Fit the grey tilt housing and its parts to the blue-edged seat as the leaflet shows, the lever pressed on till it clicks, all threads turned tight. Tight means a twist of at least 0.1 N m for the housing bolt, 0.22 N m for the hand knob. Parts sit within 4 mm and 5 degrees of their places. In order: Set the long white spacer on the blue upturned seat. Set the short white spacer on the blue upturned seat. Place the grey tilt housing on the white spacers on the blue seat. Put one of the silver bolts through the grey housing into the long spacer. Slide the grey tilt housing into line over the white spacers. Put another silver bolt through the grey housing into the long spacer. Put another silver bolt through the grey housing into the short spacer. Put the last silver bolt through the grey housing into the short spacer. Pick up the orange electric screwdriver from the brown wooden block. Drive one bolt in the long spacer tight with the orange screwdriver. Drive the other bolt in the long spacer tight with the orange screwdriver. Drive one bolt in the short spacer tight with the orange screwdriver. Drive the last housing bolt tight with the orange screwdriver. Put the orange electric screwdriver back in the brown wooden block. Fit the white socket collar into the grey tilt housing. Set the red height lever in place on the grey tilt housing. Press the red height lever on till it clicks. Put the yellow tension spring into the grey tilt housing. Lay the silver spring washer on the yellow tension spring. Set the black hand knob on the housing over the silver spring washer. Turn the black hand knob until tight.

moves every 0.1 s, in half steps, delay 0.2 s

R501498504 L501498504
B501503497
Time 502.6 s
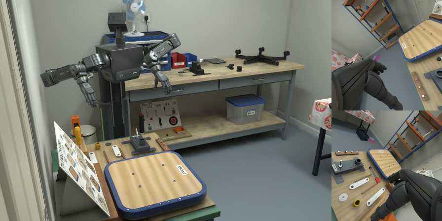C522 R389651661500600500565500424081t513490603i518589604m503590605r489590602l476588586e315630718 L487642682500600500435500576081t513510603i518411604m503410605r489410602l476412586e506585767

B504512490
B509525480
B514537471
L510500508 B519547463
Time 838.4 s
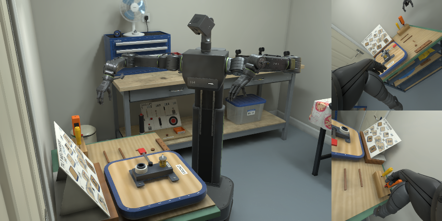C522 R404654681501600500452501412067t512500604i519578605m505579605r492533556l483533550e430615774 L583634632500600500590500544081t513510603i518411604m503410605r489410602l476412586e667604678

B469467506
B475473505
B481480504
B487487503
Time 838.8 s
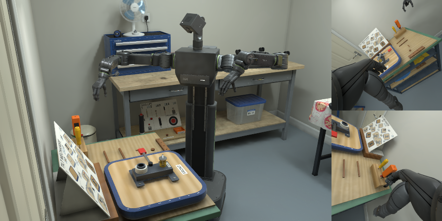C522 R396654695501600500453501412067t512500604i519578605m505579605r492533556l483533550e420615789 L576634650501600500589500546081t513510603i518411604m503410605r489410602l476412586e659605698

B494494501
B498494504
B499487511
B499475521
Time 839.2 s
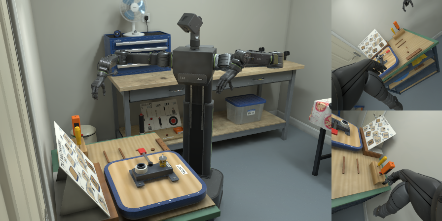C522 R394654698500600500454501411067t512500604i519578605m505579605r492533556l483533550e417615792 L575634654500600500589500547081t513510603i518411604m503410605r489410602l476412586e657605703

B498464530
B498454538
B497446545
B498441550
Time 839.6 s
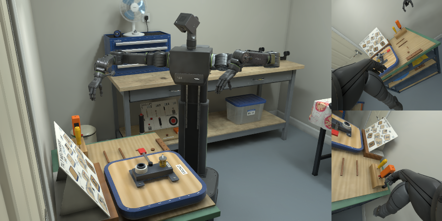C522 R389654691500600501461501408067t512500604i519578605m505579605r492533556l483533550e404615787 L572634661500600500585500553081t513510603i518411604m503410605r489410602l476412586e650604716

B498438553
B498436554
B498437553
B498440551
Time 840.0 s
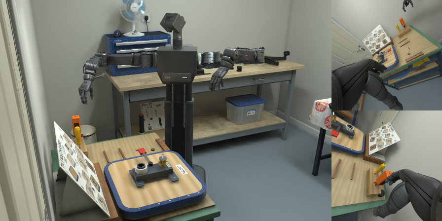C522 R379654675500600501475501403067t512500604i519578605m505579605r492533556l483533550e379615773 L564634674500600500576500565081t513510603i518411604m503410605r489410602l476412586e633604740

B498446546
B498453540
B498462532
B499472523
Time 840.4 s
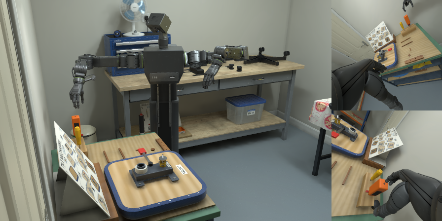C522 R371654661501600501489501401067t512500604i519578605m505579605r492533556l483533550e359615757 L555634684501600500566499575081t513510603i518411604m503410605r489410602l476412586e616605759

B499484514
hold
hold
hold
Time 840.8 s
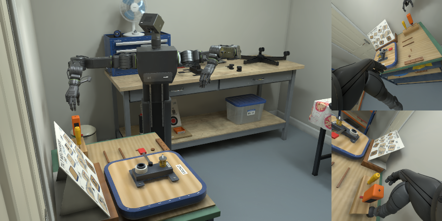C522 R369654655500600501493501400067t512500604i519578605m505579605r492533556l483533550e353615751 L552634688500600500562499578081t513510603i518411604m503410605r489410602l476412586e609605766

hold
hold
hold
hold
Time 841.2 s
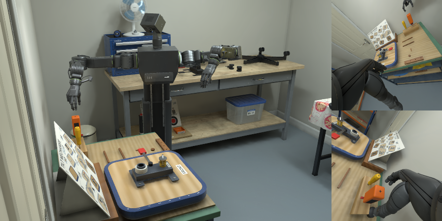C522 R370654656500600501493501400067t512500604i519578605m505579605r492533556l483533550e353615752 L553634688500600500563500578081t513510603i518411604m503410605r489410602l476412586e609605765

hold
hold
R487504499
R470516495
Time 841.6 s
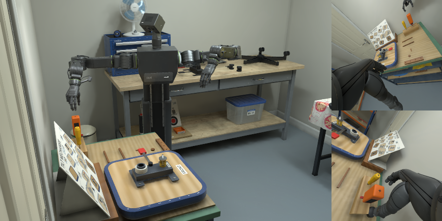C522 R370654656500600501493501400067t512500604i519578605m505579605r492533556l483533550e353615752 L553634688500600500563500578081t513510603i518411604m503410605r489410602l476412586e609605765

R446538490
R431560488
R429588488
R436608489
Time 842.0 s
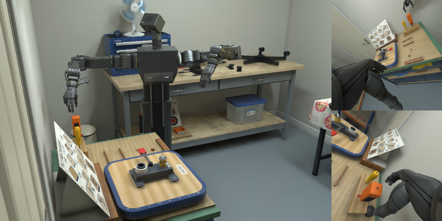C522 R363659654501600501493501400067t512500604i519578605m505579605r492533556l483533550e353615751 L553634688500600500563500578081t513510603i518411604m503410605r489410602l476412586e609605765

R444624491
R453632493
R460638495
R462638497
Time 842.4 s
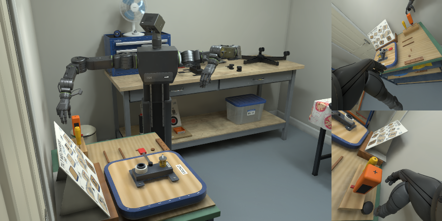C522 R353678652501600501493501400067t512500604i519578605m505579605r492533556l483533550e354617748 L553634688500600500563500578081t513510603i518411604m503410605r489410602l476412586e609605765

R467632498
R472620496
R481594498
R490566500499500502500
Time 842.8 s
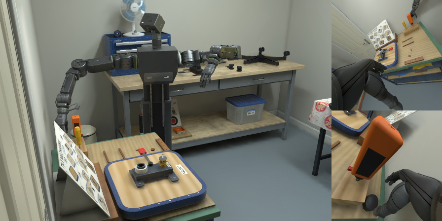C522 R348700651501600501493501400067t512500604i519578605m505579605r492533556l483533550e356622740 L553634688500600500563500578081t513510603i518411604m503410605r489410602l476412586e609605765

R494536501
hold
hold
hold
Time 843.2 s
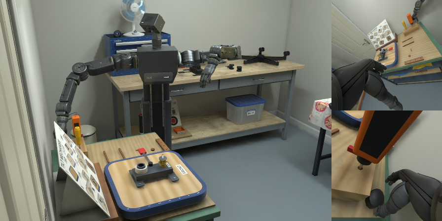C522 R346708651500600501493501400067t512500604i519578605m505579605r492533556l483533550e358626736 L553634688500600500563500578081t513510603i518411604m503410605r489410602l476412586e609605765

hold
R502504501
R503512503
R503526505498502500500e506506490
R501536506e509514486
R501542506e512514481
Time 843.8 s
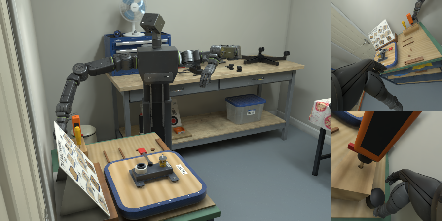C522 R346710651500600500493500400067t512500604i519578605m505579605r492533556l483533550e359626736 L553634688500600500563500578081t513510603i518411604m503410605r489410602l476412586e609605765

R501540504e512520483
R501532504
R501520504
R500510502
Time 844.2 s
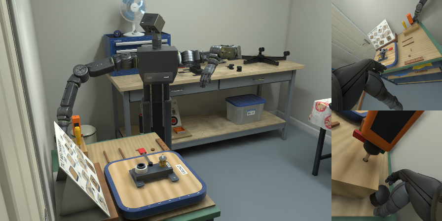C522 R347717651500600500493500400067t512500604i519578605m505579605r492533556l483533550e360629733 L553634688500600500563500578081t513510603i518411604m503410605r489410602l476412586e609605765

hold
hold
hold
hold
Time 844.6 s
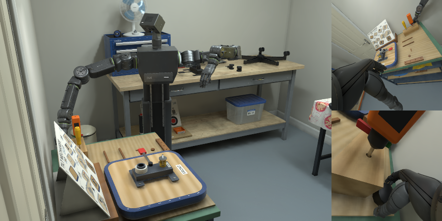C522 R346719651500600500493500400067t512500604i519578605m505579605r492533556l483533550e361630733 L553634688500600500563500578081t513510603i518411604m503410605r489410602l476412586e609605765

Rt500505500i501496500m501495500
hold
Rt500505500i500496500m500495500
Rt500505500i500495500m500495500
Rt500505500i500495500m500495500
Rt500505500m500495500
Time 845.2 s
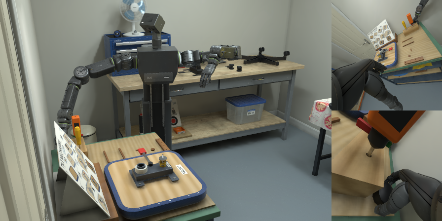C522 R346719651500600500493500400058t512504604i520574605m505574605r492533556l483533550e361630733 L553634688500600500563500578081t513510603i518411604m503410605r489410602l476412586e609605765

Rt500505500i500495500m500495500
Rt500505500i500495500m500495500
Rt500505500i500495500m500495500
Rt500501500i500499500m500499500
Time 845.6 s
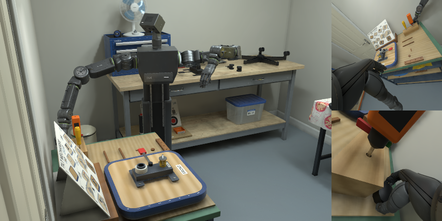C522 R346719651500600500493500400047t512509604i520569605m505569605r492533556l483533550e361630733 L553634688500600500563500578081t513510603i518411604m503410605r489410602l476412586e609605765

Rt501510499i499497499m500496499r500501499l500500499
Rt501519497i499493499m500493498r500500497l500500498
Rt502524495i499489498m500490497
Rl500500498
Rt501523495i499487498m499487497r500500498l501500498
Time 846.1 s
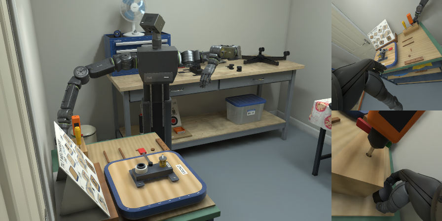C522 R346719651500600500493500400044t513511604i520567605m505567605r492534554l482533549e361630733 L553634688500600500563500578081t513510603i518411604m503410605r489410602l476412586e609605765

Rr500500498
R500494502r500500498l500500498
R500488502
R500474502m500488497r500500498l500500498
R500458502
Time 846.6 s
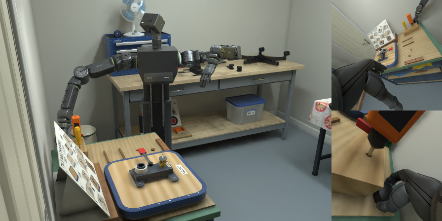C522 R346718651500600500492500400042t513512604i520566605m505567605r492533551l482533546e360630733 L553634688500600500563500578081t513510603i518411604m503410605r489410602l476412586e609605765

R502432501
R500408502r500501498l500501498
R502384501
R502368501
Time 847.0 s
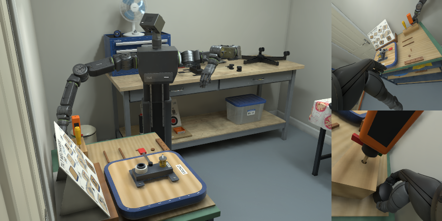C522 R346709651500600500493500400042t512512604i520566605m505567605r492533549l482533544e358625736 L553634688500600500563499578081t513510603i518411604m503410605r489410602l476412586e609605765

R502358501
R500354502r499501499l500501500
R503352505500498498500
R508354508500496498500
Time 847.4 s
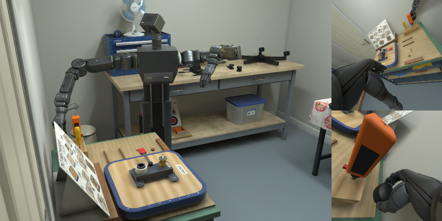C522 R346688651499600500492500400042t512512604i520566605m505567605r492534548l482534543e355619745 L553634688500600500563499578081t513510603i518411604m503410605r489410602l476412586e609605765

R521360511500490498500
R537368516502482500500r500501500
R558386519502474500500
R581408520502468500500
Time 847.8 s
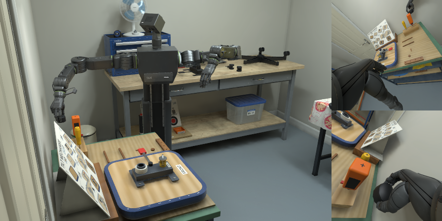C522 R349665653500600499497499400042t512512604i520566605m505567605r491535547l482535543e353616750 L553634688500600500563499578081t513510603i518411604m503410605r489410602l476412586e609605765

R603436518502462500500
R624462511500458498500
R637484506500456498500
R646498498500456498500
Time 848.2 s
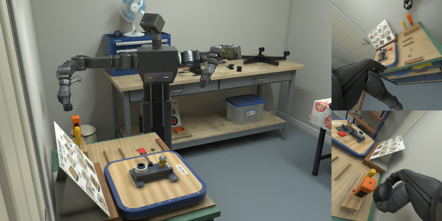C522 R363653655499600500516500401042t512512604i520566605m505567605r491536547l482535543e353615752 L553634688500600500563499578081t513510603i518411604m503410605r489410602l476412586e609605765

R647508493502456500500
R647516487501456498500e516494440 Le498500500
R646520481500458498500
R645524477500460498500
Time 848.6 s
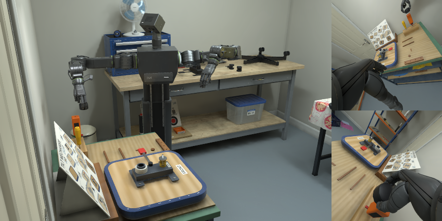C522 R386653654500600500539500408042t512512604i520566605m505567605r491536547l482535543e354615745 L553634688500600500563499578081t513510603i518411604m503410605r489410602l476412586e609605765

R645526477500460500500
R643528478500460500500
R642528476500460498500
R642528476500462498500
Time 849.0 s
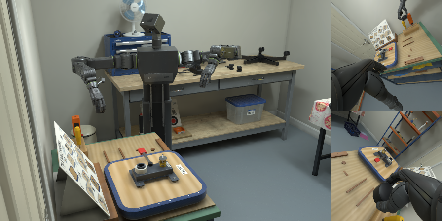C522 R409657649499600500559501419042t512512604i520566605m505567605r491536547l482535543e359614733 L553634688500600500563499578081t513510603i518411604m503410605r489410602l476412586e609605765

R642528476500462498500
R642528476500462498500
R642528476498460499500e580508406
R640528474498460499500
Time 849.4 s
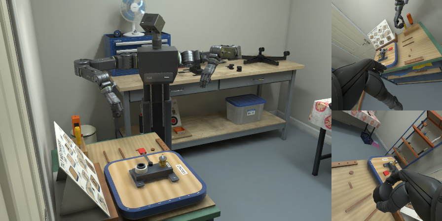C522 R432662645500600501575501434042t512512604i520566605m505567605r491536547l482535543e368615717 L553634688500600500563500578081t513510603i518411604m503410605r489410602l476412586e609605765

R634526476498462500500
R620524479500468500500
R599518484500474500500
R571514489500480498500
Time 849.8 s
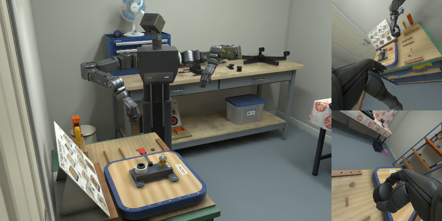C522 R455667640499600500587501452042t512512604i520566605m505567605r491536547l482535543e383617704 L553634688500600500563500578081t513510603i518411604m503410605r489410602l476412586e609604766

R546508495498486499500
hold
hold
hold
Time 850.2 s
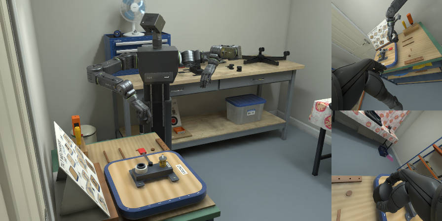C522 R464669638500600500592500460042t512512604i520566605m505567605r491536547l482535543e390619699 L553634688500600500563500578081t513510603i518411604m503410605r489410602l476412586e609604766

hold
Rt500524495m501488497r500501499
hold
R496498501
hold
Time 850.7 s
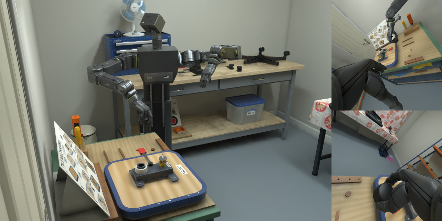C522 R465669638500600500592500460042t511512604i520566605m506567605r491536547l482535543e390619698 L553634688500600500563500578081t513510603i518411604m503410605r489410602l476412586e609604766

hold
hold
Rt503524495
hold
hold
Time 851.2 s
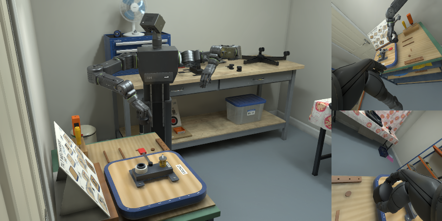C522 R464669638500600500592500460042t511512604i521566605m506567605r491536547l482535543e390619699 L553634688500600500563500578081t513510603i518411604m503410605r489410602l476412586e609604766

B500503498
B500510493
B501521485
B502532477
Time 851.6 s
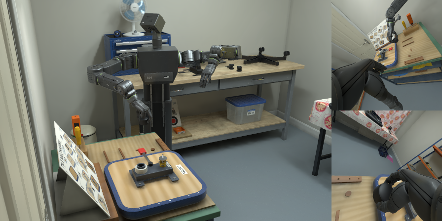C522 R464669638500600500591500459042t512512604i521566605m506567605r491536547l482535543e391619699 L553634687501600500563499578081t513510603i518411604m503410605r489410602l476412586e610604765

B503543469
B504551463
Rt504524495i498488498m499488497 B505557459
B505561456
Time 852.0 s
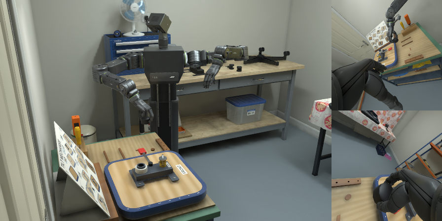C522 R468669640500600500588500452042t512512604i521566605m506567605r491536547l482535543e401619707 L561634682500600500569500572081t513510603i518411604m503410605r489410602l476412586e624605754

B505563454
B505563454
B505561456
B504557460
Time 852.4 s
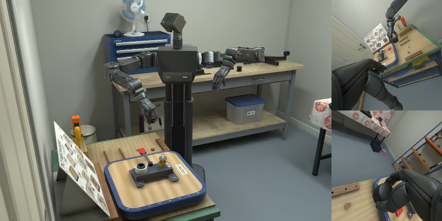C522 R475669643500600500581500441043t514511604i520566605m505566605r491536547l482535543e417619718 L573634672500600500578500562081t513510603i518411604m503410605r489410602l476412586e645604736

R499500502 B503550464
B503541470
B502531477
Rt500524495 B501521485
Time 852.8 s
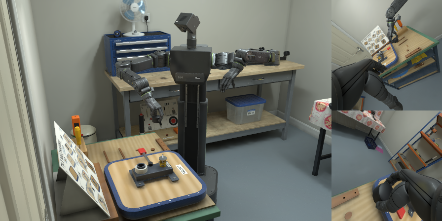C522 R482669644500600500574500433043t514511604i520566605m505566605r491536547l482535543e431619726 L582634663500600500584500554081t513510603i518411604m503410605r489410602l476412586e659604719

B501510493
B504504498
B511505499
B520510497
